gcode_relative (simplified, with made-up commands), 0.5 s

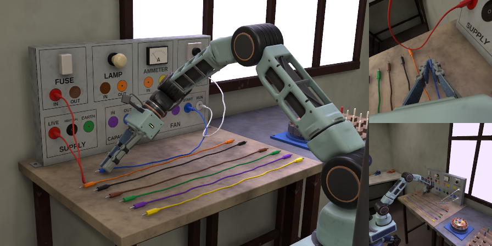R 654 197 28, 12 70 -70, 99 -17 0, 10. Base. Camera -421 831 504, 74 -62 -28, -64 -77 2

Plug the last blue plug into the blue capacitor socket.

G91 G1 X-2.4 Y-44.2 Z34.9 A0.0 B0.1 C-17.6 S0.0
